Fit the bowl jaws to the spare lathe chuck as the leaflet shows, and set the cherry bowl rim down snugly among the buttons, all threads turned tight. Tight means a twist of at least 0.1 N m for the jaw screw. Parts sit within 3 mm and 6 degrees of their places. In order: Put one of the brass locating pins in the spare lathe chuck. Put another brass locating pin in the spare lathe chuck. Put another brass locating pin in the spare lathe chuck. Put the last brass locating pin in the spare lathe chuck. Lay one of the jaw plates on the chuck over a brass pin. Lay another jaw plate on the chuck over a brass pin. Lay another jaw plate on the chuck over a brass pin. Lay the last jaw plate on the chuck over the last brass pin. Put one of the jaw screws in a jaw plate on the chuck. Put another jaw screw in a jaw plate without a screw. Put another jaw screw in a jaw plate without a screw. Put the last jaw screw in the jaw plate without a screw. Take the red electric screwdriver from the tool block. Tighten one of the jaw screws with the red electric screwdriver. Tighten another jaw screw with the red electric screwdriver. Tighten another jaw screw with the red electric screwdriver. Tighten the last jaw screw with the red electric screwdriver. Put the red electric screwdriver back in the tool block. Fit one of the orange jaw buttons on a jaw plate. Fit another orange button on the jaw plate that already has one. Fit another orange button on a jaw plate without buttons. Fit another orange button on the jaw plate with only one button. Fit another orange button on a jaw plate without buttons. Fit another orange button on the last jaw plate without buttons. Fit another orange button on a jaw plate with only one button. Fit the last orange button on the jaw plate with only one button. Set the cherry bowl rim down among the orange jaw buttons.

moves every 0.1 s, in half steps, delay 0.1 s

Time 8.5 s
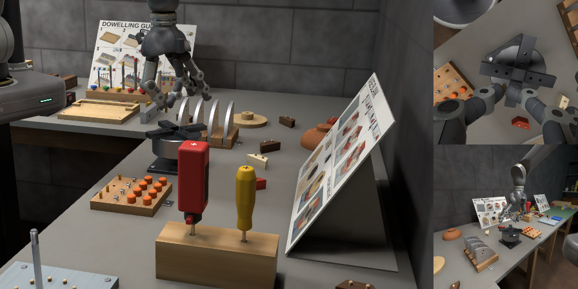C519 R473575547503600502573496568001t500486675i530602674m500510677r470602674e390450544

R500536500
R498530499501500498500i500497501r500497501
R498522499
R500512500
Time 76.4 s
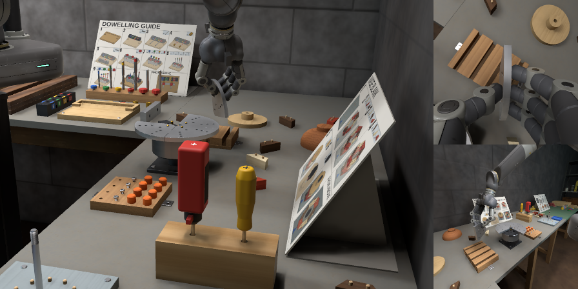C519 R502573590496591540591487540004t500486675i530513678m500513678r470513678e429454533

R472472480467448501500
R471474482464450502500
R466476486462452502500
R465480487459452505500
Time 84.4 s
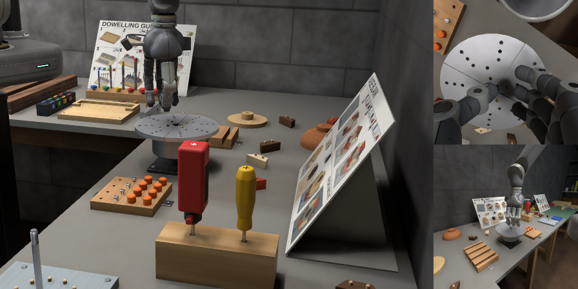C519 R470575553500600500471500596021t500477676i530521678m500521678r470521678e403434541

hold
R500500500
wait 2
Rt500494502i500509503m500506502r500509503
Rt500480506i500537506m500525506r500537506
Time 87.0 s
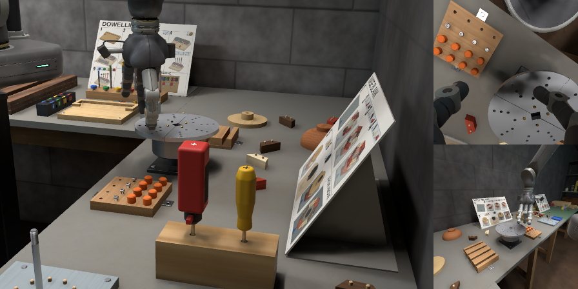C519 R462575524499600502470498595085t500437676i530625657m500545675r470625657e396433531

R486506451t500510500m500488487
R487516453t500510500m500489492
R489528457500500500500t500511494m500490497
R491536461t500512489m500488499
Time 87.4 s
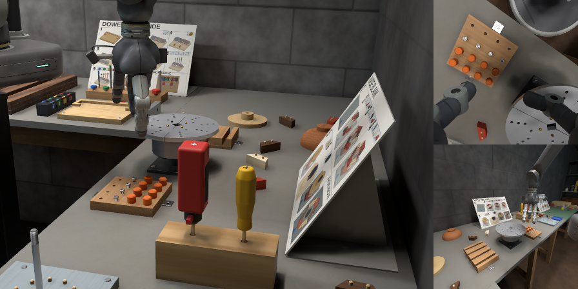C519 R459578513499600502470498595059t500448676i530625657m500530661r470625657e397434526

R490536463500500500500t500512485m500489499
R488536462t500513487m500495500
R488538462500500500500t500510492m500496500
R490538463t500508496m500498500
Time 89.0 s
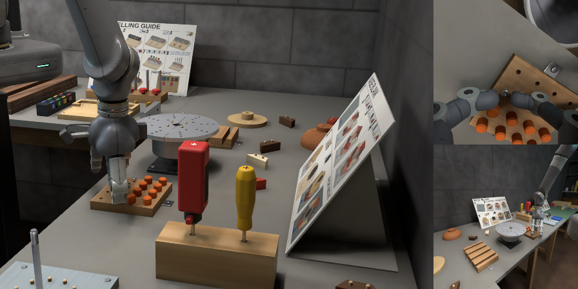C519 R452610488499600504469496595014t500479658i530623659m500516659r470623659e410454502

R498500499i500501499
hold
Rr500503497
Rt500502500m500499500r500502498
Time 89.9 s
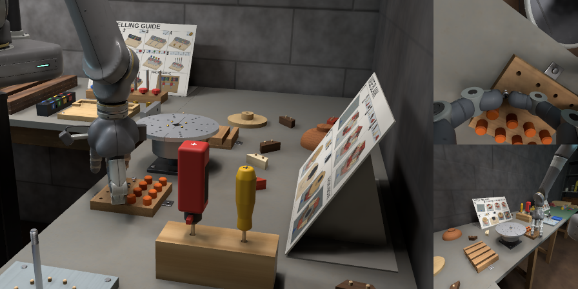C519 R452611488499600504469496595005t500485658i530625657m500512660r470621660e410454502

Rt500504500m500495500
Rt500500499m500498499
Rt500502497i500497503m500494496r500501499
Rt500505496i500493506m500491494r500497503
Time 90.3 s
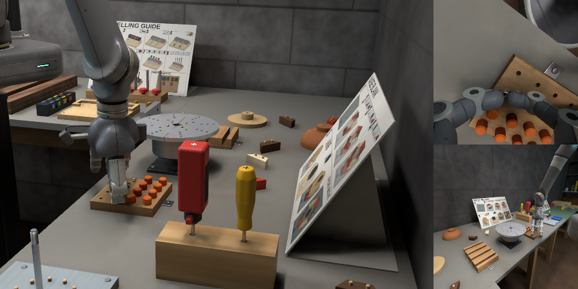C519 R452610488499600504469496595003t500485658i530625657m500511661r470621661e410454502

Ri500493506r500493505
R500488500t500507497i500492506m500491495r500492506
R500472500i500492506r500492506
R501456506i500492506r500492505
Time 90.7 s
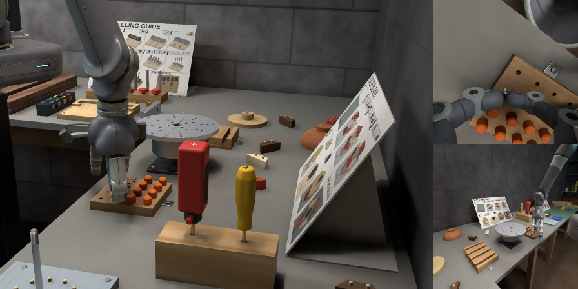C519 R452608488499600504469496595003t500485658i530615665m500511660r470612667e409452503

R504446515i500492505
R510436531i500492505r500497502
R514430552i500494504r500494503
R520426568i500493504
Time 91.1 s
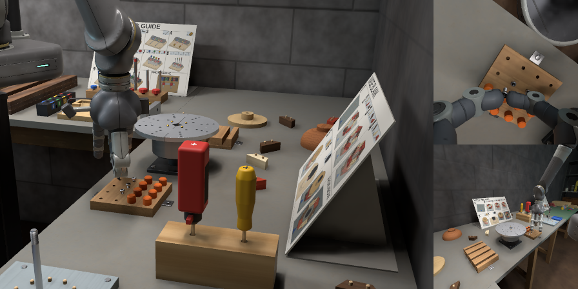C519 R454594495499600503469496595003t500485659i530605671m500511660r470606672e402443512

R521428577i500495502r500496502
R522440582i500498501r500496502
R525456589i500497501r500496502
R528474599i500496502
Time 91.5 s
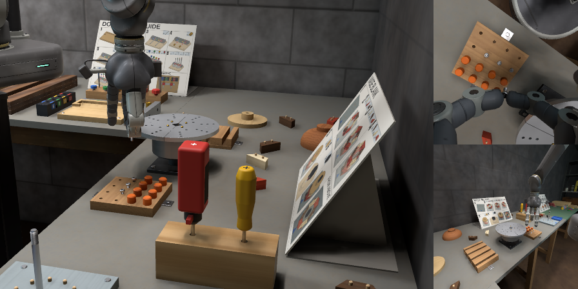C519 R459580514499600503469497595003t500485659i530601674m500511660r470599675e398435525

R530490605500500500500
R529498607t500507496i500496501r500498501
R529500607
R529500607
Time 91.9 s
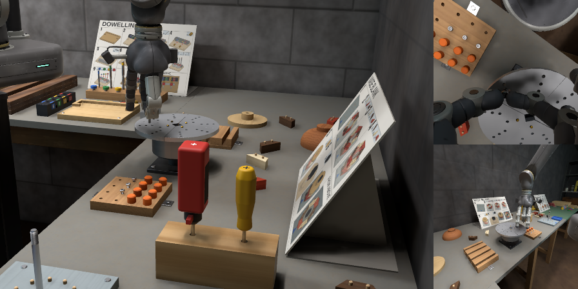C519 R465579538499600503469497595003t500485659i530595676m500511660r470596676e402435534

R529500607e529508543
R526506595
R521512574
R511516543
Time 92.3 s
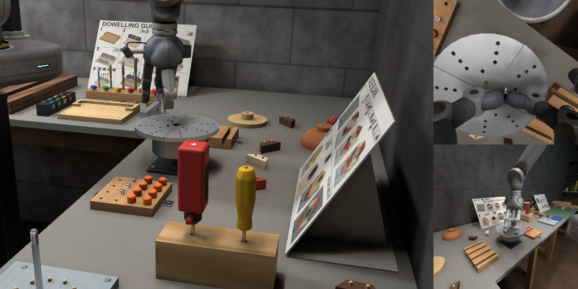C519 R471580558499600503469497595003t500485659i530595676m500511660r470596676e408437542

R504518518
R502514504
hold
R501502498
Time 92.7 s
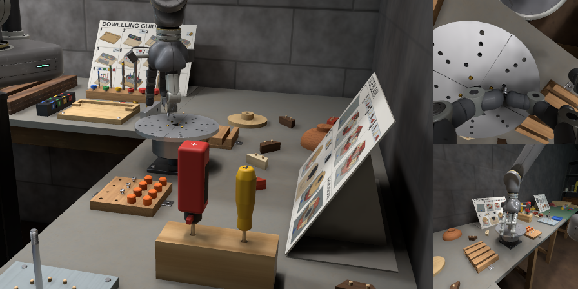C519 R472583561499600503469497595003t500485659i530595676m500511660r470596676e411438542

R500500500
hold
hold
R500504497
R498510496
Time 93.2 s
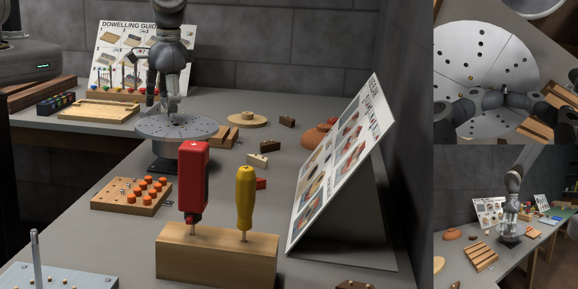C519 R472583561499600503469497595003t500485659i530595676m500511660r470596676e411438542

R500510497
R500510500
R500510500
R498512499
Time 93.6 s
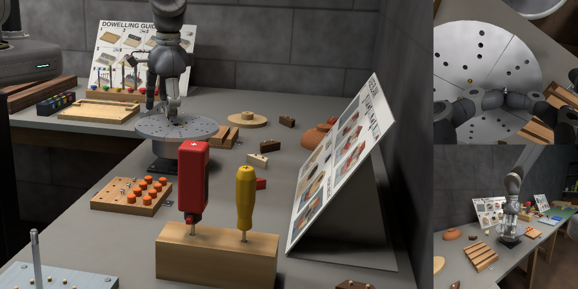C519 R472586560499600503469497595003t500485659i530595676m500511660r470596676e413440542

R498512499
R500510500
hold
hold
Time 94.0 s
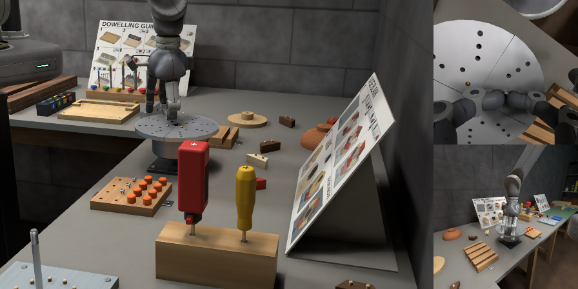C519 R471588560499600503469497595003t500486658i530595676m500512660r470596676e414440542

Rt500504498m500492496
Rt500501499m500497499
Rt500499500m500501500
Rt500498500m500502500
Rt500496500m500504500
Rt500494500m500505500
Ri500514493m500506500r500514492
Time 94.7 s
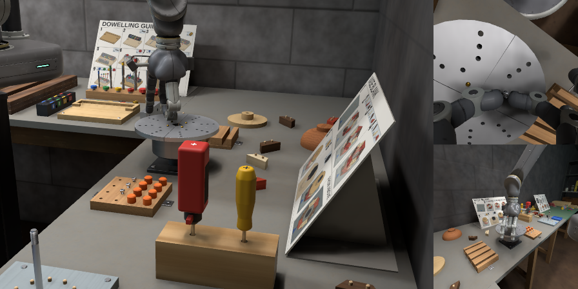C519 R472588560499600503469497595008t500484658i530595676m500514660r470596676e415440541

Rt500497500i500520489m500503500r500517490
Rr500516490
Ri500514490r500516489
R500496500i500511491r500513490
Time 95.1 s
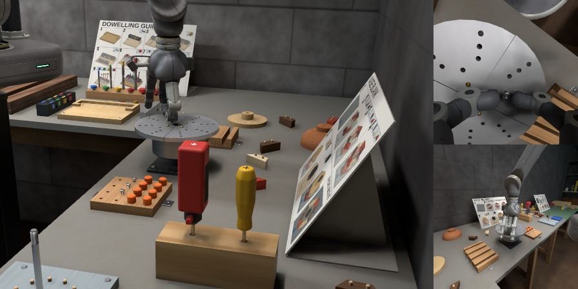C519 R472588560499600503469497595015t500480658i530615665m500518660r470615665e415441541

R500484500i500509493
R498468499r500504496
R498454499i500503498r500502498
R498446499
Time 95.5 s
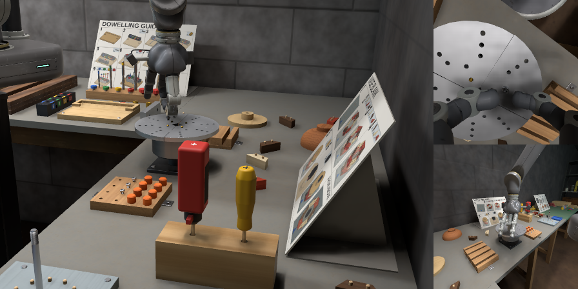C519 R471582560499600503469497595016t500480658i530624657m500518660r470624658e410437542

R500444497
R498446489
R490460466500502500500
R483474438500504500500
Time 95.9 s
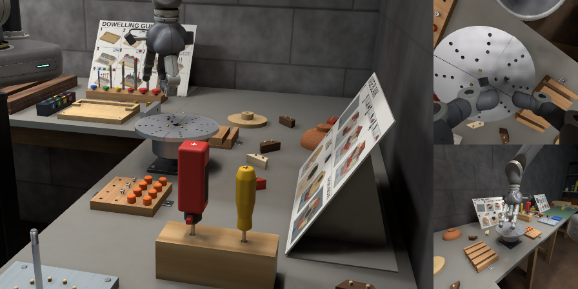C519 R470570557500600503469497595016t500480658i530624657m500518660r470624657e401433542

R476488414500508503500
R472498399502508501500
R471500393502508501500
R470500395502510501500
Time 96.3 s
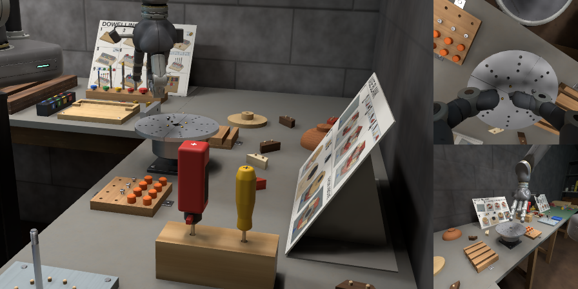C519 R465569535499600504475496597016t500480658i530624657m500518660r470624657e394431536

R469500392502508501500
R469500392502508501500
R470502395499508502500
R472506399499508502500
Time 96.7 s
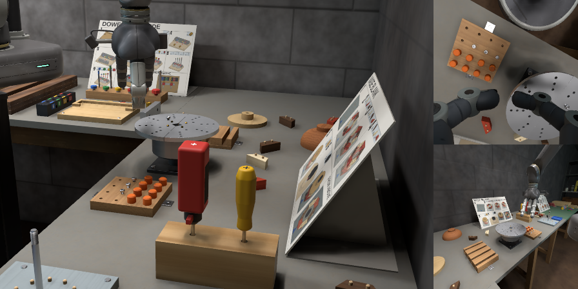C519 R458569511499600506481494598016t500480658i530624657m500518660r470624657e391431529

R477524415500510500500
R482546436500510500500
R490574466502508501500
R497594488500508500500e553540457
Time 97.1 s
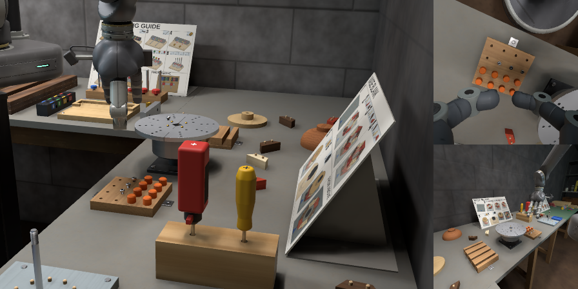C519 R454579497499600508488492599016t500480658i530624657m500518660r470624657e395436519

R500604497500508500500e561546460
R500604503500508500500
R500592503498506499500
R500576503
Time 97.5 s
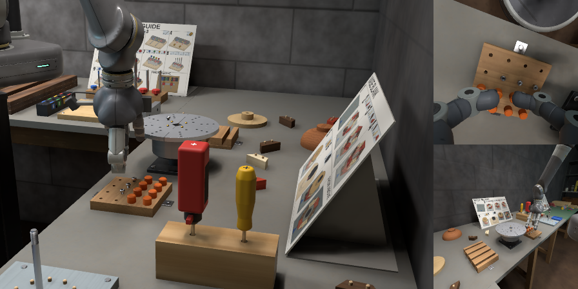C519 R453601496499600508494492599016t500480658i530624657m500518660r470624657e408447510

R500554503500502497500
R499536502
R500518500
R502506501
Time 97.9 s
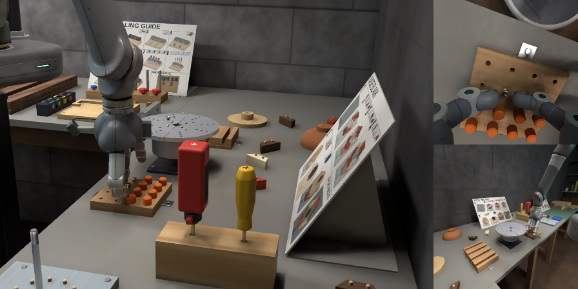C519 R454610496500600508495492600016t500480658i530624657m500518660r470624657e413453506

R500502500
hold
hold
hold
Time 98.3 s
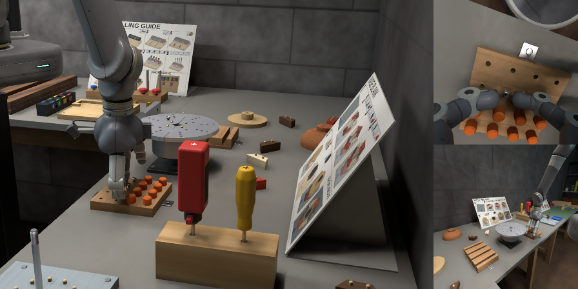C519 R454611496500600508495492600016t500480658i530624657m500518660r470624657e413453506

Rt500504500m500496500
Rt500505500m500495500
Rm500495500
Rt500504500m500495500
Rt500503500m500495500
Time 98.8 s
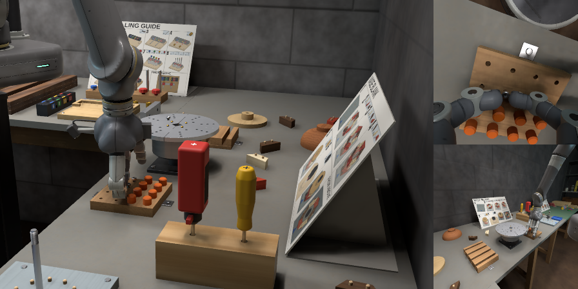C519 R454611496500600508495492600005t500484658i530624657m500513660r470624657e413453506

Rt500504500m500495500
Rt500499499m500499499
Rt500501498i500498502m500495497r500498502
Rt500504497i500493506m500492495r500493506
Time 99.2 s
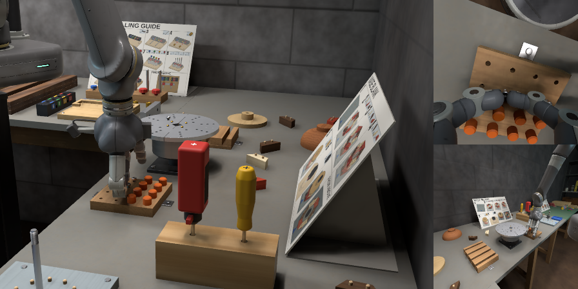C519 R454611496500600508495492600003t500485658i530624657m500511660r470624657e413453506

Rt500506497m500491495
R500496500i500492506r500492506
R500484500i500492506m500490495r500492506
R499468502i500492506r500492506
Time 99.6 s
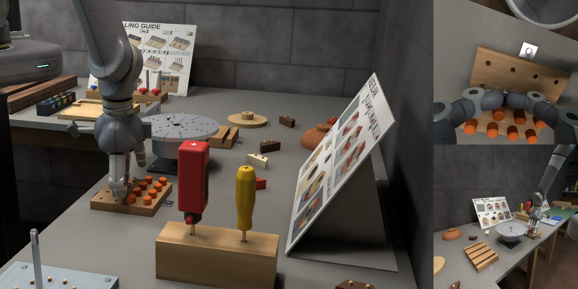C519 R454610496500600508495492600003t500485658i530616664m500511660r470616664e413453506

R499448502t500507496i500492505r500492505
R500434500i500492505r500492505
R501416498i500492505r500492505
R500402500i500492504r500492505
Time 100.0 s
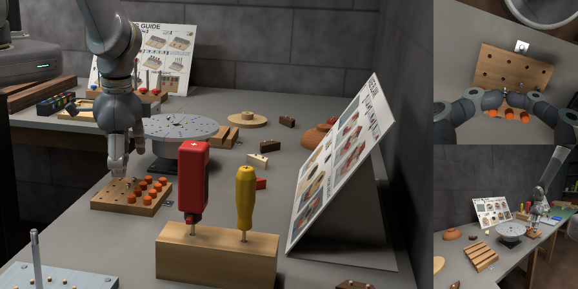C519 R454594496500600508495492600003t500485658i530605671m500511660r470605671e403443512

R499394502r500492504e447450553
R502394504
R513408519500500503500i500495502
R523430536r500497501
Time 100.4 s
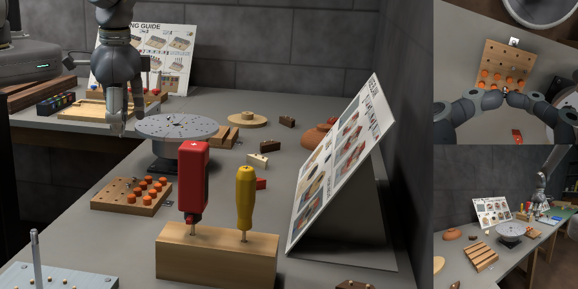C519 R454572498500600507495493600003t500485658i530598675m500511660r470597675e392433524

R538460564499502502500
R549486587499504502500
R556498597499504502500
R559500599498504499500
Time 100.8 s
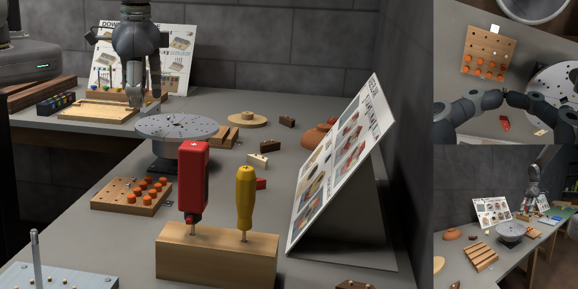C519 R463566513499600506497494600003t500485658i530595676m500511660r470595676e392431530

R557500600498504499500
R556498601498504499500
R557500600498504499500
R556500597498504499500
